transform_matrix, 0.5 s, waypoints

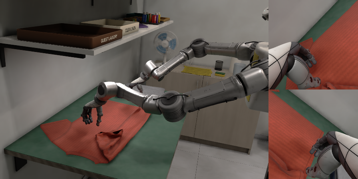R 788 -211 83, -12 0 -99, 99 0 -12, 39, tips 14 24 134, 25 78 135, 7 79 135, -12 79 131. L 851 234 81, -6 1 -100, -97 22 6, 38, tips 14 -24 134, 25 -78 135, 6 -78 135, -12 -79 131. Base. Camera 227 1342 720, 33 -88 -33, -93 -37 6
right matrix: -0.002 0.993 -0.120 0.788 1.000 0.001 -0.004 -0.211 -0.004 -0.120 -0.993 0.083; gripper: 0.039; thumb: 0.014 0.024 0.134; index: 0.025 0.078 0.135; middle: 0.007 0.079 0.135; ring: -0.012 0.079 0.131
left matrix: -0.217 -0.974 -0.061 0.851 -0.976 0.217 0.007 0.234 0.007 0.061 -0.998 0.081; gripper: 0.038; thumb: 0.014 -0.024 0.134; index: 0.025 -0.078 0.135; middle: 0.006 -0.078 0.135; ring: -0.012 -0.079 0.131
base: 0.000 0.000 0.000

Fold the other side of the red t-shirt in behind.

right matrix: -0.001 1.000 -0.001 0.794 1.000 0.001 -0.004 -0.212 -0.004 -0.001 -1.000 0.088; gripper: 0.059; thumb: 0.013 0.013 0.134; index: 0.025 0.088 0.135; middle: 0.007 0.088 0.135; ring: -0.012 0.089 0.131
left matrix: -0.279 -0.960 0.001 0.857 -0.960 0.279 -0.003 0.228 0.002 -0.001 -1.000 0.088; gripper: 0.060; thumb: 0.013 -0.013 0.134; index: 0.025 -0.088 0.135; middle: 0.006 -0.088 0.135; ring: -0.012 -0.089 0.131
